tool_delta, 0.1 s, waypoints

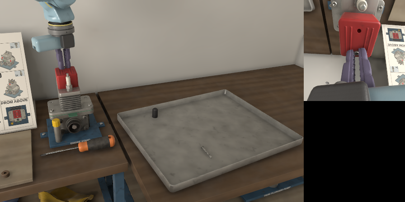R -240 301 763, 0 100 0, -78 0 -62, 7. Base. Camera 507, 1 48 88, 100 -3 0

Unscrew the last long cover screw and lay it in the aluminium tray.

R496502500500500396493 B500500500
